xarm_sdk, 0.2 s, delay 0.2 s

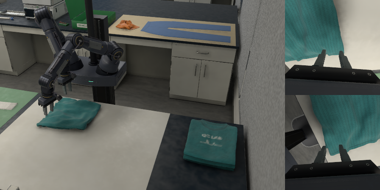R 331 -46 105, 0 0 -100, 97 -24 0, 38. L 581 -45 104, -4 -15 -99, 97 -25 0, 40. Base. Camera 1819 888 1128, -82 -22 -53, -26 96 0
right.set_servo_cartesian([331.4, -46.4, 104.6, -180.0, -0.2, 76.0])
right.set_gripper_position(297)
left.set_servo_cartesian([581.0, -44.8, 104.0, -179.9, 9.2, 75.8])
left.set_gripper_position(308)
base.move(0.0, 0.0, 0.0)

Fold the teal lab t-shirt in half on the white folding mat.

right.set_servo_cartesian([325.8, -81.1, 88.9, -179.8, -0.3, 86.9])
left.set_servo_cartesian([586.7, -79.2, 88.2, -179.9, 7.5, 86.9])
base.move(0.1, 0.0, 0.0)
